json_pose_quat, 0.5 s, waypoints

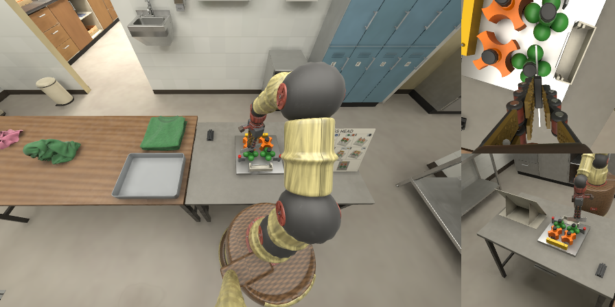R 506 -158 997, 1 1 -100, -100 0 -1, 11. Base. Camera 43 164 1739, 51 -20 -84, -37 -93 0
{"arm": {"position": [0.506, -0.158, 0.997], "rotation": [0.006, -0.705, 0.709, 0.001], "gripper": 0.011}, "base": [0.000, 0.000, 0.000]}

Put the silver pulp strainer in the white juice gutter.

{"arm": {"position": [0.426, -0.202, 0.951], "rotation": [0.001, -0.587, 0.809, 0.003], "gripper": 0.000}}
